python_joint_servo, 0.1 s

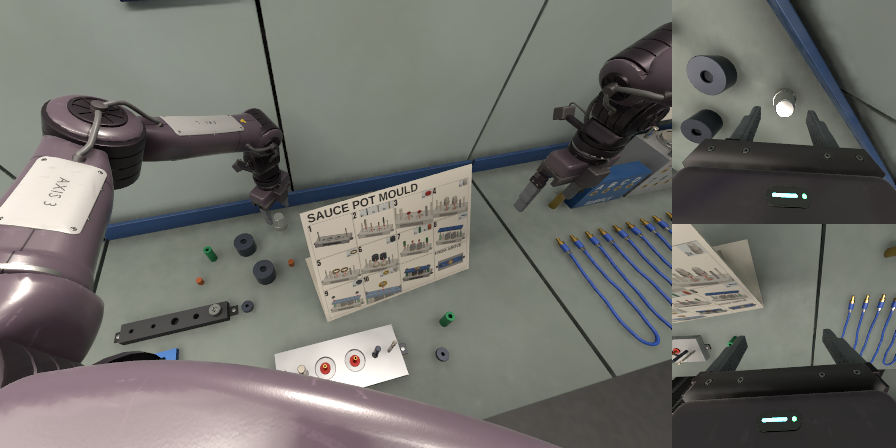R joints 117 33 -136 68 -70 31 93, 599 -330 1133, 0 0 -100, 48 -88 0, 110. L joints 88 31 -122 60 -59 14 16, 587 292 936, 0 0 -100, 95 -30 0, 66. Torso joints 878. Base. Camera 130 15 1579, 57 13 -81, 21 -98 0
right.servo_j([2.034, 0.579, -2.366, 1.185, -1.219, 0.546, 1.624])
right.gripper.move(0.110)
left.servo_j([1.527, 0.540, -2.133, 1.042, -1.033, 0.242, 0.278])
left.gripper.move(0.066)
torso.move(0.878)
base.move(0.000, 0.000, 0.000)

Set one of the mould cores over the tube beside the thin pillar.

right.servo_j([2.034, 0.578, -2.366, 1.184, -1.219, 0.547, 1.624])
left.servo_j([1.512, 0.533, -2.134, 1.027, -1.022, 0.242, 0.275])
